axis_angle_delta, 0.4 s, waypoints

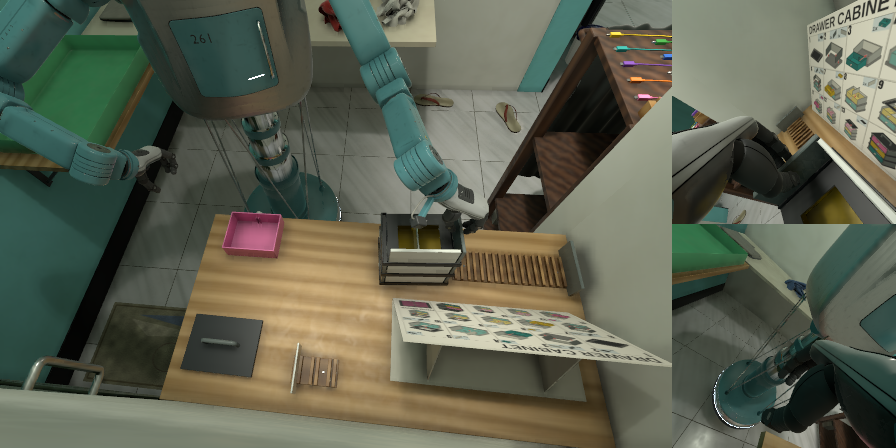R 275 -244 164, 0 0 -100, -90 44 0, 48, tips 15 15 124, 21 78 125, 4 78 125. L 575 440 197, 1 5 -100, -23 -97 -5, 14, tips 15 -32 124, 20 -61 126, 4 -62 125. Base. Camera 888 158 878, -48 3 -88, 16 99 -6

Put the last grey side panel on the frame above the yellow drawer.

right position: 0.0 0.0 0.0; rotation: 0.33 -0.65 0.69 0.8; gripper: 4.8; thumb: 0.0 0.0 0.0; index: 0.0 -0.1 0.0; middle: 0.0 0.0 0.0
left position: 0.0 0.0 1.0; gripper: 1.7; thumb: 0.0 0.1 0.0; index: 0.0 -0.2 0.0; middle: 0.0 -0.1 0.0
base: 0.0 0.0 0.0
